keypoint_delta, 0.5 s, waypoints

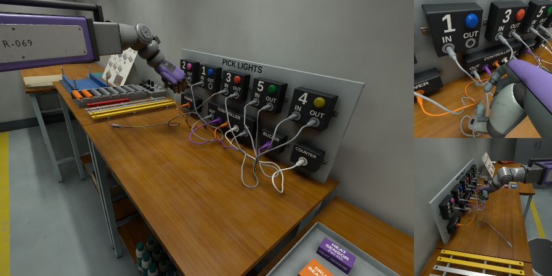R -105 220 812, -1 89 45, 97 12 -21, 8, tips 18 28 104, 18 67 105, 6 36 87, -8 31 77, -18 32 68. Base. Camera 390, 3 46 89, 100 -6 0

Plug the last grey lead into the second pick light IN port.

R461538512449500466438499495t500501500i500501499m500500500r499500501l500501503 B500500500
